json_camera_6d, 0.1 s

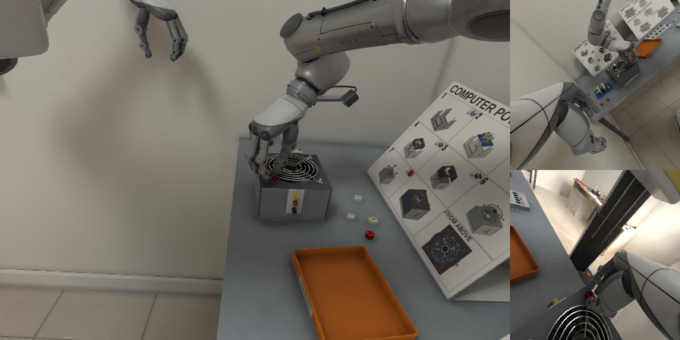R 31 0 649, -10 87 48, -84 18 -50, 13, tips 16 35 134, 26 66 135, 6 64 135, -11 47 60. L -234 -290 799, -6 86 50, -99 -10 5, 49, tips 13 -18 134, 25 -84 135, 6 -84 135, -11 -84 131. Base. Camera 438, 7 -86 -50
{"right": {"position": [0.031, 0.000, 0.649], "rotation": [0.528, 0.455, -0.717, -0.843, 0.184, -0.505], "gripper": 0.013, "thumb": [0.016, 0.035, 0.134], "index": [0.026, 0.066, 0.135], "middle": [0.006, 0.064, 0.135], "ring": [-0.011, 0.047, 0.060]}, "left": {"position": [-0.234, -0.290, 0.799], "rotation": [-0.096, 0.493, -0.865, -0.993, -0.102, 0.052], "gripper": 0.049, "thumb": [0.013, -0.018, 0.134], "index": [0.025, -0.084, 0.135], "middle": [0.006, -0.084, 0.135], "ring": [-0.011, -0.084, 0.131]}, "base": [0.000, 0.000, 0.000]}

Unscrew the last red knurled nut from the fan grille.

{"right": {"position": [0.031, 0.000, 0.648], "rotation": [0.087, 0.507, -0.857, -0.990, -0.054, -0.132], "gripper": 0.022, "thumb": [0.015, 0.031, 0.134], "index": [0.026, 0.069, 0.135], "middle": [0.006, 0.067, 0.135], "ring": [-0.011, 0.046, 0.061]}, "left": {"position": [-0.234, -0.290, 0.799], "rotation": [-0.096, 0.493, -0.865, -0.993, -0.103, 0.052], "gripper": 0.049, "thumb": [0.013, -0.018, 0.134], "index": [0.025, -0.084, 0.135], "middle": [0.007, -0.084, 0.135], "ring": [-0.011, -0.084, 0.131]}, "base": [0.000, 0.000, 0.000]}
